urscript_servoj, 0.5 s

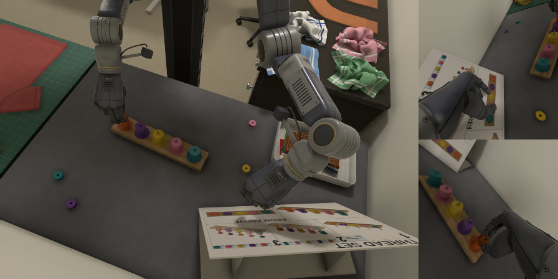R joints 33 -14 -45 107 -12 -58 2, 410 -94 83, 3 0 -100, 99 14 3, 17, tips 13 27 125, 23 59 126, 6 60 126, -10 42 57, -22 41 52. L joints 27 51 -13 46 41 -86 -65, 599 307 147, -11 2 -99, -64 76 8, 14, tips 15 -26 125, 15 -67 125, 6 -43 74, -10 -40 66, -21 -39 59. Torso joints 716. Base. Camera 819 173 740, -50 1 -87, -14 99 9
servoj([0.5726, -0.2487, -0.7845, 1.8755, -0.2015, -1.0145, 0.0364]) # right
rq_move(209) # right
set_thumb([0.013, 0.027, 0.125]) # right
set_index([0.023, 0.059, 0.126]) # right
set_middle([0.006, 0.060, 0.126]) # right
set_ring([-0.010, 0.042, 0.057]) # right
set_little([-0.022, 0.041, 0.052]) # right
servoj([0.4667, 0.8816, -0.2221, 0.8103, 0.7131, -1.5082, -1.1394]) # left
rq_move(218) # left
set_thumb([0.015, -0.026, 0.125]) # left
set_index([0.015, -0.067, 0.125]) # left
set_middle([0.006, -0.043, 0.074]) # left
set_ring([-0.010, -0.040, 0.066]) # left
set_little([-0.021, -0.039, 0.059]) # left
set_torso([0.716])
set_base([0.000, 0.000, 0.0000])

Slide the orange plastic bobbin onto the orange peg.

servoj([0.5721, -0.2509, -0.7792, 1.8601, -0.2002, -0.9970, 0.0344]) # right
rq_move(248) # right
set_thumb([0.014, 0.029, 0.125]) # right
set_index([0.023, 0.057, 0.125]) # right
set_middle([0.006, 0.058, 0.125]) # right
set_ring([-0.010, 0.043, 0.057]) # right
servoj([0.4666, 0.8819, -0.2221, 0.8094, 0.7131, -1.5078, -1.1396]) # left
set_thumb([0.015, -0.027, 0.125]) # left
set_base([0.000, 0.000, -0.0003])
